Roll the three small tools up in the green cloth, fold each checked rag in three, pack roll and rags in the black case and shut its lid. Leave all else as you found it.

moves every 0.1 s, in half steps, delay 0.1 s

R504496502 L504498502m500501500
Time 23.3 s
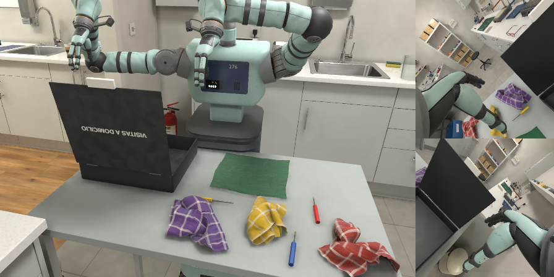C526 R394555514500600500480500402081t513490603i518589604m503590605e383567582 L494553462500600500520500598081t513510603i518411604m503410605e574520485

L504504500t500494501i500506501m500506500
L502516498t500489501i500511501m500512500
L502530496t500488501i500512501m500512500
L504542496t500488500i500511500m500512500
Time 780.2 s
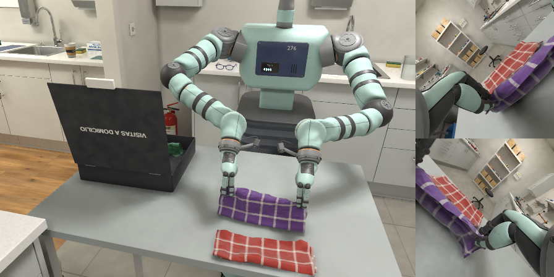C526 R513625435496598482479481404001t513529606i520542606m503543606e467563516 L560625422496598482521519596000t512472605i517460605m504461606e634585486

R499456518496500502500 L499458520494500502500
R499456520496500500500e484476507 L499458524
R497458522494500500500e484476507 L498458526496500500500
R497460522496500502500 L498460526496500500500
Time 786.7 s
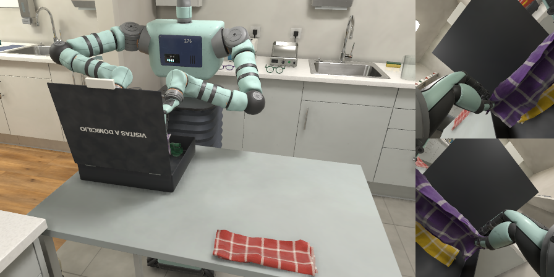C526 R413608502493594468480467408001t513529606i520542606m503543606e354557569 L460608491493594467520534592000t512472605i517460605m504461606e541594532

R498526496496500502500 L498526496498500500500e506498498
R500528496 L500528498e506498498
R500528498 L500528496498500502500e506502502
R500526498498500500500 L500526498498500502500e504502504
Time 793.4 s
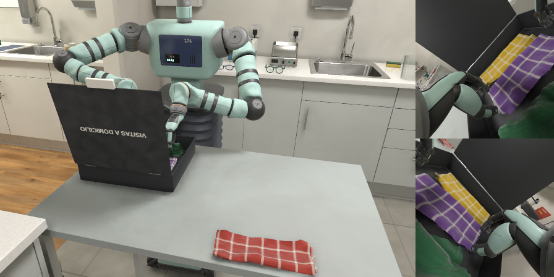C526 R416628520498600493479493403033t513517605i518562605m504563605e354565570 L464628510499600493521507597033t513483605i518438605m504438606e543603542

L502498502
R502496502 L502496502
R502488498 L502488496
R502478492498500500500 L502478492498500502500
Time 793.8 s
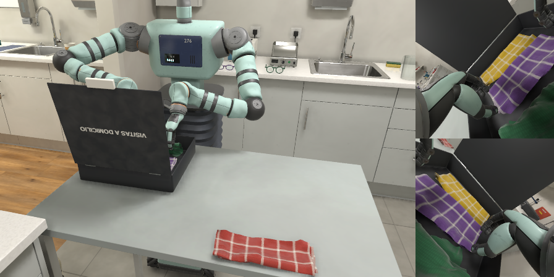C526 R416627520498600493479493403033t513517605i518562605m504563605e354564570 L464627510499600493521507597033t513483605i518438605m504438606e543603541

R505466486 L505466484496500502500
R507458480496500502500 L507458478496500502500
R510454467492500502500 L512454467494500502500
R513454457492500502500e514476475 L517454455492500502500e514468473
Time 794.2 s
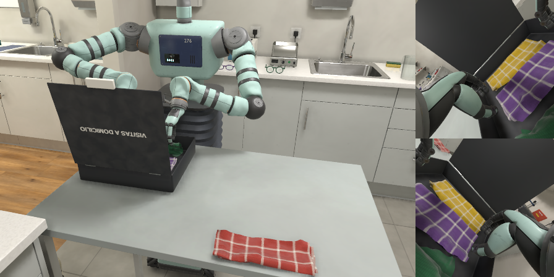C526 R418619514498599489479489403033t513517605i518562605m504563605e355560568 L466619504497599490521511597033t513483605i518438605m504438606e543600539

R515462457492500502500e518480473 L517464453492500502500e518468475
R514474459492500502500 L516474459492500502500e517474483
R510482469494500502500 L514480469492500502500
R507486480496500502500 L509486479
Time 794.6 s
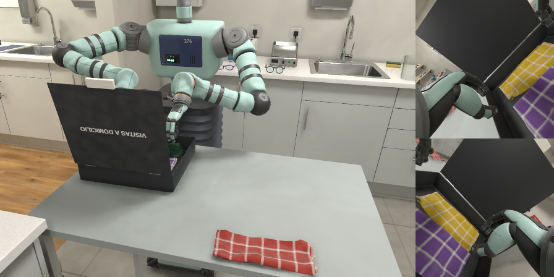C526 R420613505496599485479484404033t513517605i518562605m504563605e359557563 L469613495496599484521516596033t513483605i518438605m504438606e547594534

R505490490 L505492490
R502496498498500500500
R500498502
hold
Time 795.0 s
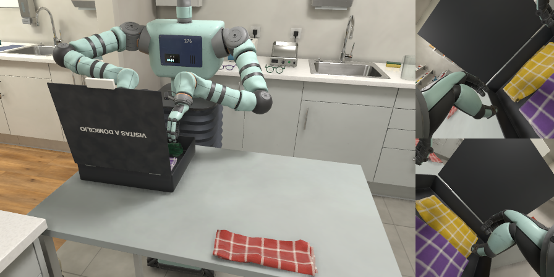C526 R421612503496599483479483404033t513517605i518562605m504563605e360557562 L470612493496599484521517596033t513483605i518438605m504438606e548594534

hold
B501505500
B503513500
B505521500
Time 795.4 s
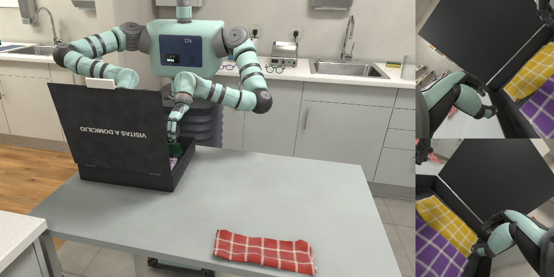C526 R422612503496598483479483404033t513517605i518562605m504563605e362557561 L471612492497599483521517596033t513483605i518438605m504438606e550594533

B507530501
B509538501
B511545501
B512551501
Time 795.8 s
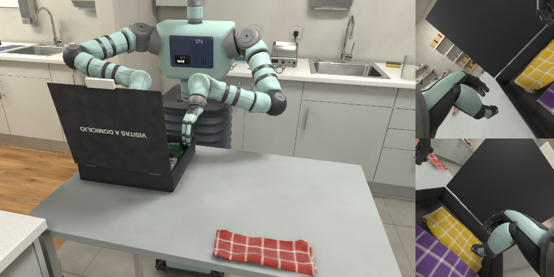C526 R438612495496598483479483404033t513517605i518562605m504563605e378557553 L487612485496599483521517596033t513483605i518438605m504438606e566593526

B513556501
B514560501
B515564502
B515565502
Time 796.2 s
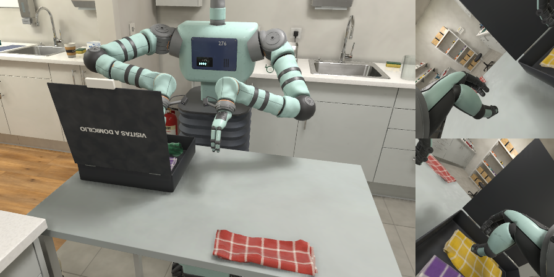C526 R463612484496598483480483404033t513517605i518562605m504563605e402557542 L512612473496599483520517596033t513483605i518438605m504438606e591594515

B515565501
B515565501
L498496504498500500500 B515563501
B514559501
